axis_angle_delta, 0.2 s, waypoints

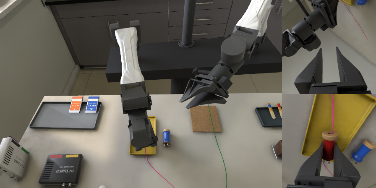R 506 -242 34, 6 6 -100, -24 97 4, 22. L 490 -91 200, 60 -69 -41, 19 62 -76, 30. Camera 870 -182 671, -67 -8 -74, -1 100 -10

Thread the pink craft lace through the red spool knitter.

right position: -0.9 -0.2 -1.2; rotation: -0.37 0.85 -0.38 6.7; gripper: 1.2
left position: 0.0 0.0 0.0; rotation: 0.28 0.02 0.96 0.4
